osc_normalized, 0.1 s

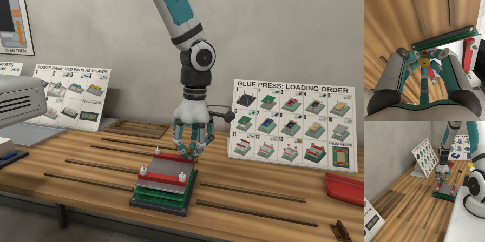R 327 -399 97, 0 0 -100, -31 95 0, 26, tips 0 -21 147, 20 -7 147, 12 17 146, -12 17 147, -20 -7 147. Base. Camera -199 -474 361, 93 19 -32, 21 -98 4

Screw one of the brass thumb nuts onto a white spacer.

[0.000, 0.000, 0.000, 0.000, 0.000, 0.000, 0.88, 0.000, -0.008, -0.006, 0.002, 0.002, -0.013, 0.000, -0.001, -0.012, 0.008, -0.010, -0.017, 0.002, 0.002, -0.012, 0.000, 0.000, 0.000]
